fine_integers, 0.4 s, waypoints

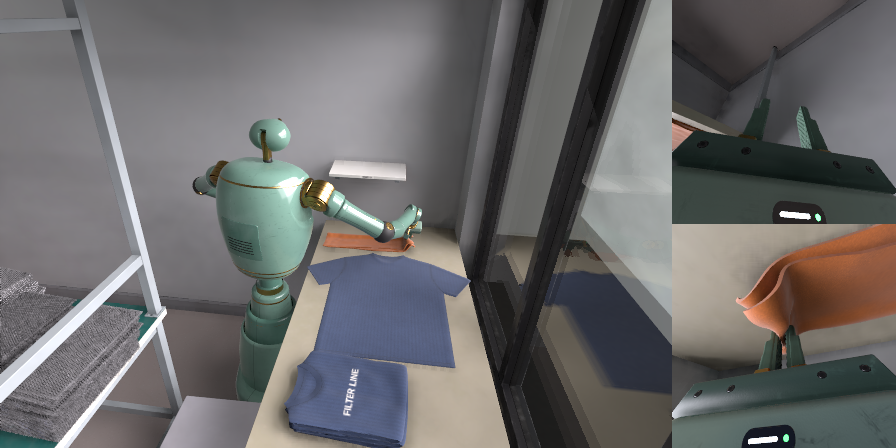R 573 -465 854, 44 17 -88, -35 94 1, 8. L 353 206 835, 37 -20 -91, 48 88 0, 39. Base. Camera -1192 -948 1877, 79 40 -47, 46 -89 1
57309,-46539,85421,-4639,26128,1282,784,35261,20563,83458,6779,26312,-1432,3895,0,0,0

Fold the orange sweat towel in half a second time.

57348,-46406,85651,-4747,26115,1232,494,35266,20560,83441,6779,26314,-1434,3895,-13,-8,0
